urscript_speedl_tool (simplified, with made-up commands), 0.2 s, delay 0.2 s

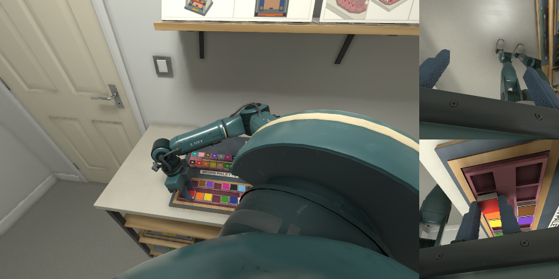R -75 545 319, 34 93 -14, 14 9 99, 27. L -466 233 -161, 0 100 0, 62 0 79, 110. Base. Head -52 41. Camera 589, 0 66 75, 100 0 0

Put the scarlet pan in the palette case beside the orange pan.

right: speedl(in_tool([-0.002, -0.007, 0.026, -0.30, 0.31, 0.08]), a=5)
right: rq_move(255)
left: speedl(in_tool([0.000, 0.000, 0.000, 0.00, 0.00, 0.00]), a=5)
left: rq_move(0)
set_base([0.000, 0.000, 0.00])
set_head([0.00, 0.00])
